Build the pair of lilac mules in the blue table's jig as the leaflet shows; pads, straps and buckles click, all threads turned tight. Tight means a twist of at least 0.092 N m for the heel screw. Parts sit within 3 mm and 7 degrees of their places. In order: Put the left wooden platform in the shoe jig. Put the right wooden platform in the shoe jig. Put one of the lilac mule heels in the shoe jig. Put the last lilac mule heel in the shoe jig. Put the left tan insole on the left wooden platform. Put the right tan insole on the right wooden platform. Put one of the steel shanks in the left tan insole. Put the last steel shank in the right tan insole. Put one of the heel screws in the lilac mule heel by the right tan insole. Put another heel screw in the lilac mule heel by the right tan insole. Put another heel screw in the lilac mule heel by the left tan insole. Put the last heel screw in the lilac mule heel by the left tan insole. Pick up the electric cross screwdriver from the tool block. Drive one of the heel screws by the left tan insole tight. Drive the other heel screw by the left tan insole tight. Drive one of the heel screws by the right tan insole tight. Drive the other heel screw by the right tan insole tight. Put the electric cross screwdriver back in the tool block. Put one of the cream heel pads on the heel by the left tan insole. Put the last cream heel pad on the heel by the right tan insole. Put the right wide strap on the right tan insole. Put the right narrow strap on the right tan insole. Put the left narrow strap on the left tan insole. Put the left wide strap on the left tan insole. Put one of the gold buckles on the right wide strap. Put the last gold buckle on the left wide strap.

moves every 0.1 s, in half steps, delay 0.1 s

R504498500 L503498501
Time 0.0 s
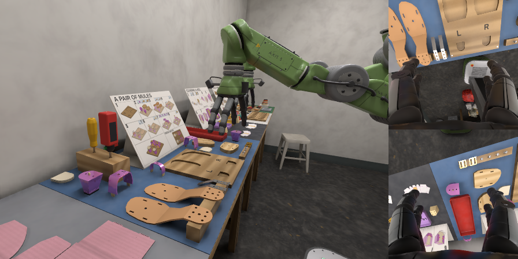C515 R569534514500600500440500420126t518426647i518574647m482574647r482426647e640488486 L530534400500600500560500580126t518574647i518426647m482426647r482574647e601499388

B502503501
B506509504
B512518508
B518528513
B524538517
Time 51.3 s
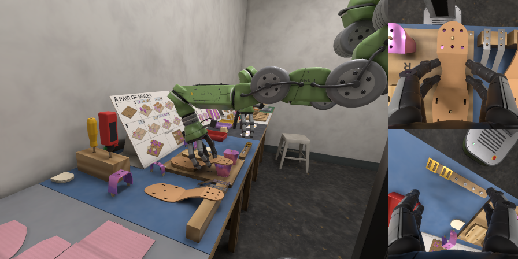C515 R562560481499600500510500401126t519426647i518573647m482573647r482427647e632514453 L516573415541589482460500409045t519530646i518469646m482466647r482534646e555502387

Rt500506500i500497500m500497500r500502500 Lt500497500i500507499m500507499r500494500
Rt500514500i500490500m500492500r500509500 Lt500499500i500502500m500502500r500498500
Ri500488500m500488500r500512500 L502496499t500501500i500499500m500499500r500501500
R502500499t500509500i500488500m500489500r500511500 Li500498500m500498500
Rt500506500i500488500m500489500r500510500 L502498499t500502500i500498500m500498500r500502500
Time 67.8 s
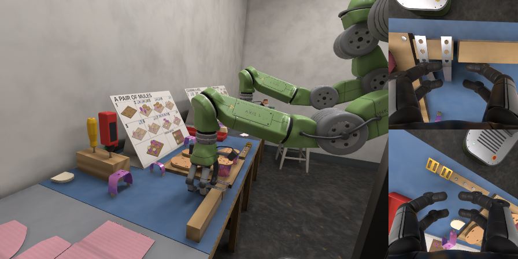C515 R562560481499600500510500401018t519483630i518516631m482517631r482484631e632514453 L512580382500600500460500408037t519526631i518474631m482474630r482526630e586526362

Lt500498500i500505500m500505500r500495500
Lt500498500i500505500m500505500r500495500
Lt500497500i500505500m500505500r500495500
Lt500496500i500505500m500505500r500495500
Lt500496500i500505500m500505500r500495500
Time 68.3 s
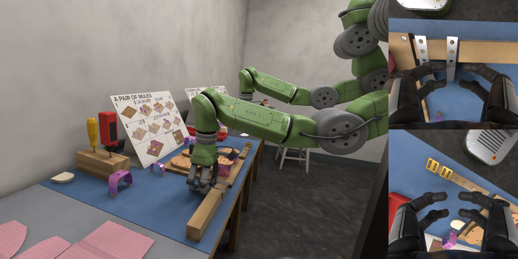C515 R562560481499600500510500401018t519483630i518516631m482517631r482484631e632514453 L512580382500600500460500408025t519522631i518481631m482481630r482518630e586526362

Lt500496500i500505500m500505500r500495500
Lt500496500i500505500m500505500r500495500
Lt500496500i500500499m500505500r500495500
L502500499t500496500i500499500m500505500r500495500
Lt500496500m500505500r500495500
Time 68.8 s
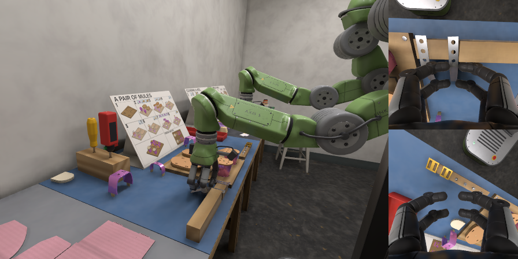C515 R562560481499600500510500401018t519483630i518516631m482517631r482484631e632514453 L512580382500600500460500408013t519516631i518486631m482488630r482511631e586526362

Lt500500499m500505500r500495500
Lt500500499i500501500m500502500r500498500
Lt500498499i500505498m500503498r500497498
Lt500496499i500506497m500504497r500496497
L502494499t500495498i500506497m500505497r500495497
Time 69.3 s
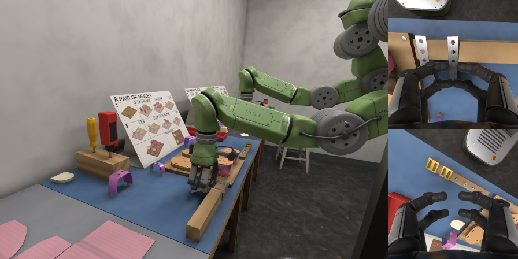C515 R562560481499600500510500401018t519483630i518516631m482517631r482484631e632514453 L512580382500600500460500408011t519513630i518486630m482493630r482506630e586526362

L503488501
L503476505
L505464515
L514454540i500505499m500504498
L521452565
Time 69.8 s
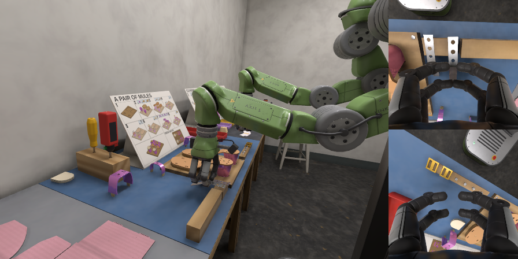C515 R562560481500600500510500401018t519483630i518516631m482517631r482484631e632514453 L512574384500600500460500408010t519512630i518487630m482494630r482506630e586524362

L525460583i500505498
L526472589
L524482584
L522488571
L518496558
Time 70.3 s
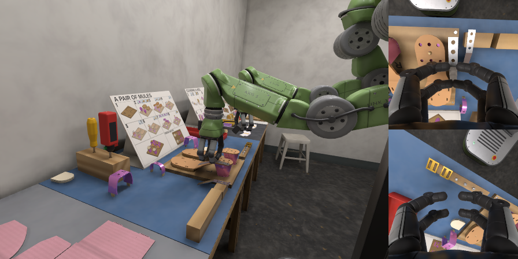C515 R562560481499600500510500401018t519483630i518516631m482517631r482484631e632514453 L518567405500600499460499408009t519512630i518487631m482494630r482506630e585518368

L517502545
L509504529
L507506515
L503504505
hold
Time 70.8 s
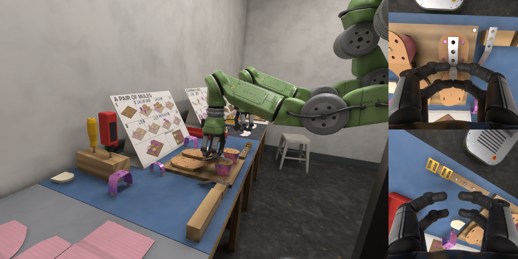C515 R562560481499600500510500401018t519483630i518516631m482517631r482484631e632514453 L521568414500600499460499408009t519512630i518487631m482494630r482506630e584518372

hold
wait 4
L501502497499504498500
L503502496498508496500
L503504496
L502506499
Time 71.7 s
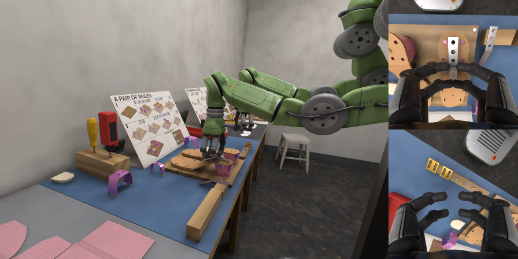C515 R562560481499600500510500401018t519483630i518516631m482517631r482484631e632514453 L521568414501600499457500410009t519512630i518487631m482494630r482506630e583518372

L502508499
L502508499
hold
hold
hold
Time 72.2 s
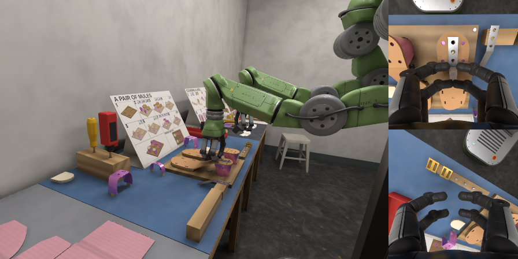C515 R562560481499600500510500401018t519483630i518516631m482517631r482484631e632514453 L521570414502600499457500410009t519512630i518487631m482494630r482506630e583518372

R505516496e504498498 L502500499t500498499i500502499m500502499r500498499e500490500
R506534495e505496497 Lt500499500i500501500m500501500r500499500e502492499
R510552493 Lt500501500i500499500m500499500r500501500
R514560491500498500500 Lt500502500i500498500m500498500r500502500
R512552492 Lt500503500i500497500m500497500r500503500
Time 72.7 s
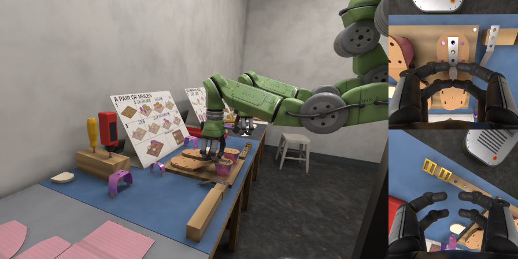C515 R563566480500600500510500401018t519483630i518517631m482517631r482484631e634514452 L521570414502600499456500410009t519512630i518487631m482493630r482507630e583517372

R509536496 L502498499t500504500i500496500m500497500r500503500
R505520497 L502490499t500508500i500490500m500489500r500512500
L502482495t500512500i500485500m500484500r500517500
L497480479t500516503i500483503m500480500r500520500
L492486460501498502500t500511501i500489502r500515500
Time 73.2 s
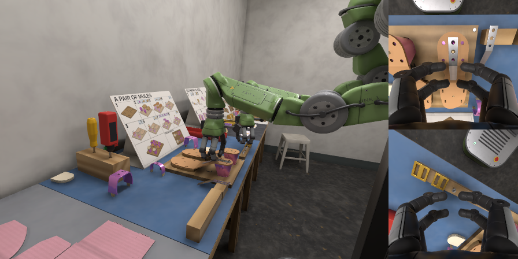C515 R564575479500600500511500401018t519483630i518517631m482517631r482484631e636518451 L521568414502600499457500410028t519521630i518477631m482483630r482517630e584516372

L487490433i500496499m500491500
L482494414501496502500i500500498
L482508409501496502500
L483524422501496502500t500500499
L490534450
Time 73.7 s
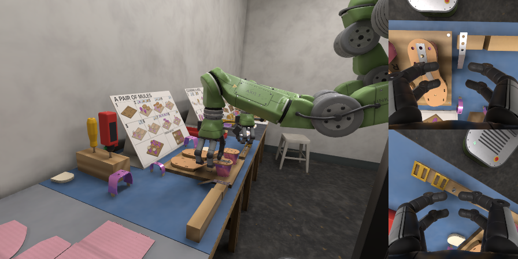C515 R564575479500600500511500401018t519483630i518517631m482517631r482484631e636518451 L517567397500600500459501409049t519533631i518468631m482468630r482532630e586517366

L496532478
L499520494
L502508499
hold
hold
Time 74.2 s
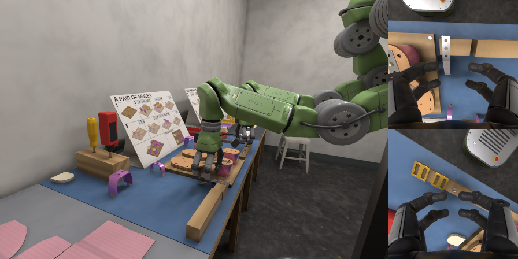C515 R564575479500600500511500401018t519483630i518517631m482517631r482484631e636518451 L515573390500600500459500409049t519532631i518468631m482468630r482532630e587521363

hold
L502514499
L502530499
L502532499
L503522501
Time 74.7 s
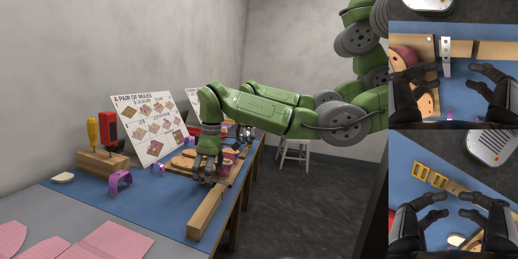C515 R564575479500600500511500401018t519483630i518517631m482517631r482484631e636518451 L516576390500600500459500409049t519532631i518468631m482468630r482532630e587522363

L502510499
hold
L502498499
hold
hold
Lt500497500i500503500m500503500r500497500
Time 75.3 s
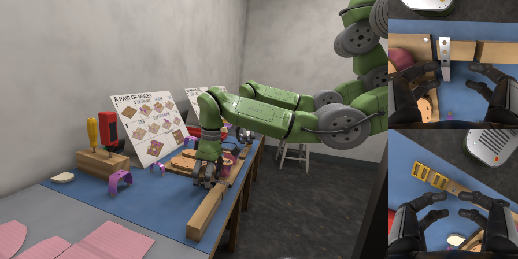C515 R564575479500600500511500401018t519483630i518517631m482517631r482484631e636518451 L516579390500600500459500409049t519532631i518468631m482468630r482532630e588523363

L500500500t500495500i500505500m500505500r500495500
hold
L502500499t500495500i500505500m500505500r500495500
Lt500495500i500505500m500505500r500495500
Li500505500m500505500r500495500
Li500505500m500505500r500495500
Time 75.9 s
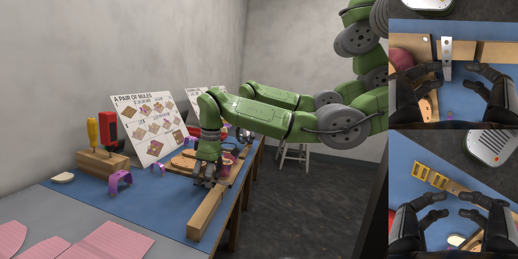C515 R564575479500600500511500401018t519483630i518517631m482517631r482484631e636518451 L515580390500600500459500409035t519525631i518474631m482475630r482526630e588523363

Lt500498500i500505500m500505500r500495500
Lt500498500i500505500m500505500r500495500
Lt500497500i500505500m500505500r500495500
Lt500496500i500505500m500505500r500495500
Lt500496500i500505500m500505500r500495500
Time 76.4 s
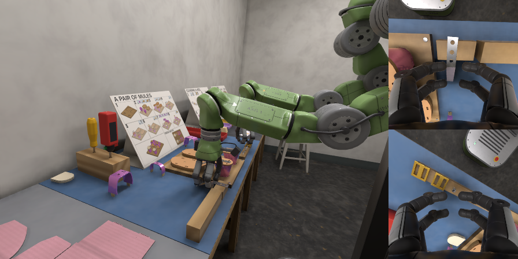C515 R564575479500600500511500401018t519483630i518517631m482517631r482484631e636518451 L515580390500600500459500409024t519522631i518481631m482482630r482518630e588523363

Lt500496500i500505500m500505500r500495500
Lt500496500i500505500m500505500r500495500
Lt500496500i500505500m500505500r500495500
Lt500496500i500505500m500505500r500495500
Lt500501499i500500499m500505500r500495500
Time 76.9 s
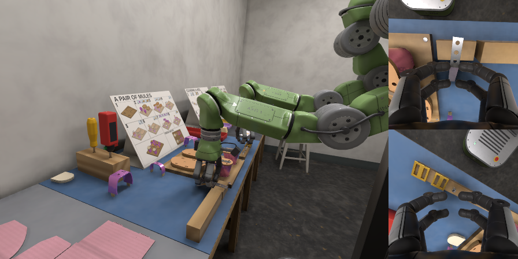C515 R564575479500600500511500401018t519483630i518517631m482517631r482484631e636518451 L515580390500600500459500409012t519516631i518488631m482489630r482511630e588523363

Lt500501499m500505500r500495500
Lt500498499i500502499m500501500r500499500
Lt500495498i500506497m500503497r500497497
L502494499i500508497r500496496
L503488501t500495498m500504497r500496497
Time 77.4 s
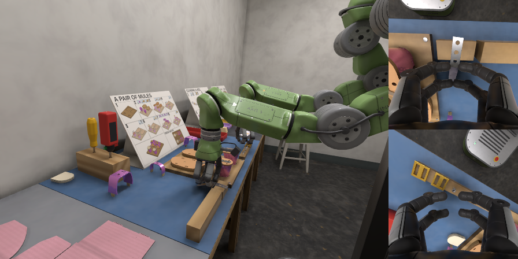C515 R564575479500600500511500401018t519483630i518517631m482517631r482484631e636518451 L515580390500600500459500409011t519515630i518488631m482493630r482507630e588523363

L504470503t500496499
L504450509
Re498510501 L513432532
L522424561
L532440593
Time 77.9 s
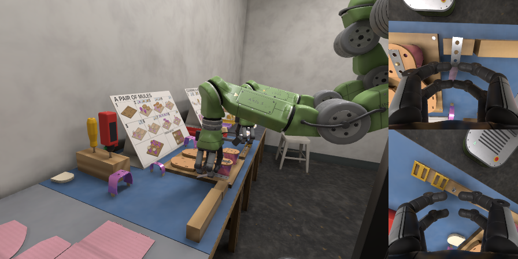C515 R564575479500600500511500401018t519483630i518517631m482517631r482484631e636519451 L516570393500600500460500409009t519515631i518489631m482494629r482506629e588519364

L541466616t500495497
Re498498501 L545492625e488490545
Re498496501 L543504621e487498548
L539512608
L533512590
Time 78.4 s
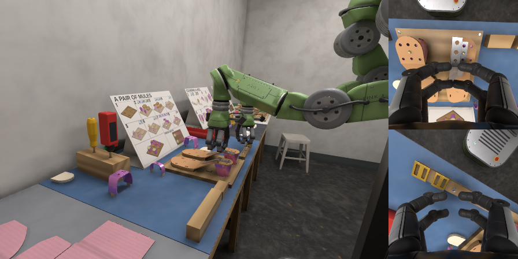C515 R564575479500600500511500401018t519483630i518517631m482517631r482484631e636519451 L526563421500600499459499409009t519515631i518490631m482494629r482506629e585514374

L527514573
L520514557
L514514535
L509512520
L503508507
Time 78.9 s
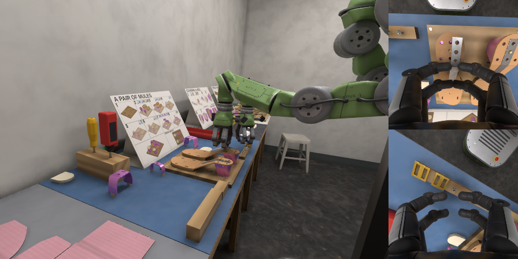C515 R564575479500600500511500401018t519483630i518517631m482517631r482484631e636519451 L532567438500600499459500409009t519515631i518490631m482494629r482506629e584513382

hold
hold
L502498499
hold
hold
hold
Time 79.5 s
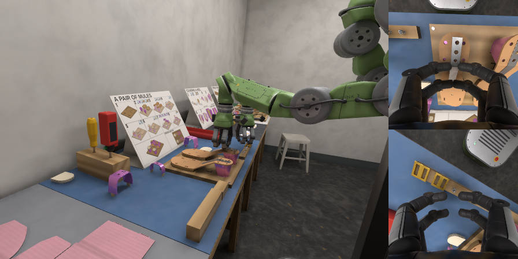C515 R564575479500600500511500401018t519483630i518517631m482517631r482484631e636519451 L532568440500600500459500409009t519515631i518490631m482494629r482506629e584514383

R503510496 L502498499499498498500
R503522496502502499500 L503500501497494495500
R503522496 L501500502497494495500
R501514497 L500502500496496497500
R501508497 L502504499
L504506498
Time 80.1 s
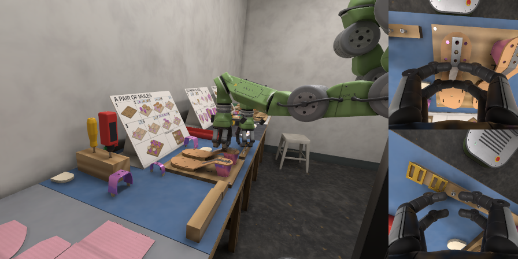C515 R565579479500600500510500401018t519483630i518517631m482517631r482484631e636521451 L532568440503600498463499407009t519515631i518490631m482494629r482506629e582513384

L501508497
L501508497
hold
hold
hold
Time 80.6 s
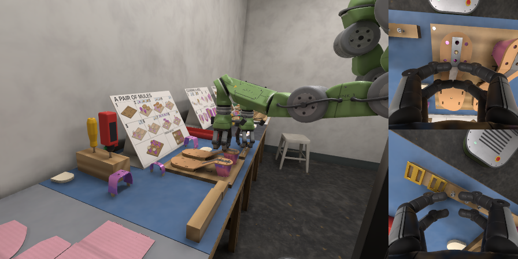C515 R565579479500600500510500401018t519483630i518517631m482517631r482484631e636521451 L532570440503600498463499407009t519515631i518489631m482494629r482506629e582513384

R502500499498500501500t500506500i500495500m500495500r500505500 Lt500497498i500503499m500502499r500498499
Lt500500501i500501500m500501500r500499500
Ri500495500m500495500r500505500 Lt500501500i500499500m500499500r500501500
Rt500503500i500495500m500495500r500505500 Lt500502500i500498500m500498500r500502500
Rt500503500i500495500m500495500r500505500 Lt500503500i500497500m500497500r500503500
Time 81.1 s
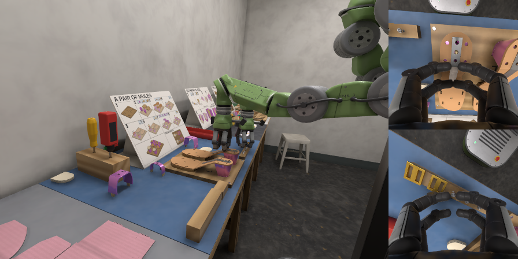C515 R565580479500600500510500401007t519488630i518512631m482512631r482488631e636521451 L532570440503600498463499407010t519515631i518489631m482493630r482507630e582513384

Rt500503500i500495500m500495500r500505500 L502498499t500504500i500496500m500497500r500503500
Rt500504500i500498500m500495500r500505500 L502490499t500508501i500491500m500490500r500510500
Rt500500499i500498499m500499499r500501499 L500480496t500506500m500491501r500509501
Rt500501498i500496497m500498498r500502498 L493474481t500501500i500496500
L484472461503500501500t500497500m500496501
